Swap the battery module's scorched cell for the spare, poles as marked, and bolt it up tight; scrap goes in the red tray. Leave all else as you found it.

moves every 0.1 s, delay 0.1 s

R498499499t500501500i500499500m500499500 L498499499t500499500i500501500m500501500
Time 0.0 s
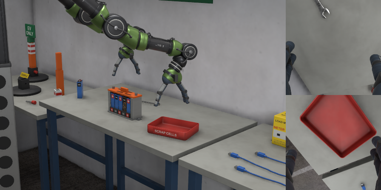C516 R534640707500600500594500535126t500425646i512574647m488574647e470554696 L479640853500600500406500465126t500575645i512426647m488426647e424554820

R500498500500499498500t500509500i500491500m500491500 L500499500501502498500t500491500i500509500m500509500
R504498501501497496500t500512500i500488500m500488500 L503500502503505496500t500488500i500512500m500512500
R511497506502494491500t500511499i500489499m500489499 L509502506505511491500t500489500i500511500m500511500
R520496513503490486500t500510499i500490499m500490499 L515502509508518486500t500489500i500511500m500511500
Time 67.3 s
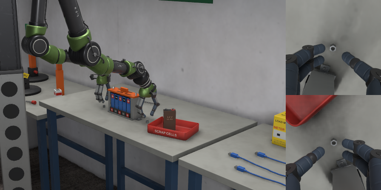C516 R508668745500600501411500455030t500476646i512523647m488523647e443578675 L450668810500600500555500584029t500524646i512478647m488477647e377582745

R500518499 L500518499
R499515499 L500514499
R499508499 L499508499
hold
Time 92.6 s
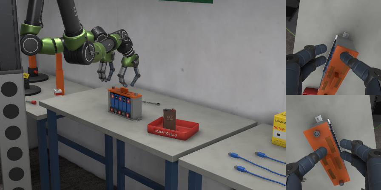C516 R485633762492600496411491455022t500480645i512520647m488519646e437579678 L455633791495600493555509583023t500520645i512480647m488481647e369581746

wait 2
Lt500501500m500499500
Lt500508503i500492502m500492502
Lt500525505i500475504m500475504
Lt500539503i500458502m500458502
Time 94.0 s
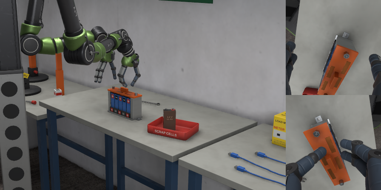C516 R485633761492600496410491457027t500477645i512521647m488522646e436579678 L456633791495600493555509583121t500570646i512432647m488432647e369581746

R488504467499518502500 L509498496501500500500t500490499i500510499m500510499
R483506453499525503500 L519498494502501499500t500490499i500510499m500510499
R480508443499530504500 L528498492503502498500t500490500i500511500m500511500
R477508435499534505500 L541497489504503497500t500488500i500512500m500512500
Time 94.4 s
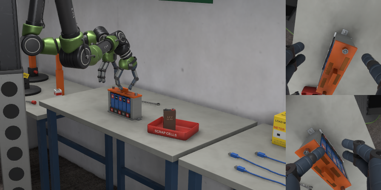C516 R479635748487599498402487482030t500476645i512523647m488523646e432582667 L461633790496600494555507583093t500556646i512446646m488446646e372582749

R476509432499537506500 L551496486506504496500t500488499i500513497m500513497
R475509431500538506500 L560496484506505495500t500489496i500512493m500512493
R475510430501538506500 L564496483507505495500t500488489i500513486m500513486
R475510429501538506500 L566496483507506494500t500487485i500512487m500512487
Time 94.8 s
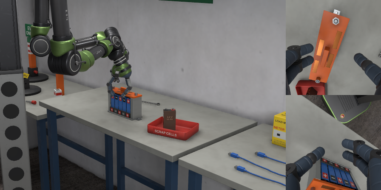C516 R471638724482598506405481526030t500476645i512523647m488523646e423584650 L481632785501600502560498580061t500541641i512463639m488463639e385584755

R474510430501538505500 L565498483507506494500t500489488i500511491m500511491
R474509432502537505500 L562502484507506493500t500489494i500510497m500510497
R475509435502535504500 L558508485507506493500t500490498i500506499m500506499
R479507443502531504500 L546514488506506494500t500494500i500505500m500505500
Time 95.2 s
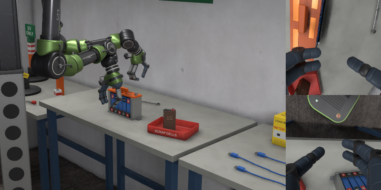C516 R462641701481597518428474564030t500476645i512523647m488523646e410581631 L503633779508599510565487575035t500527630i512475631m488475631e401583756

R482506454502526503500 L533519491505504495500t500499500i500501500m500501500
R487504468502518502500 L518519496503503497500t500498498i500503499m500503499
R491503480501512501500 L509516498502502497500t500497500i500502500m500502500
R495501489 L502509500t500497499
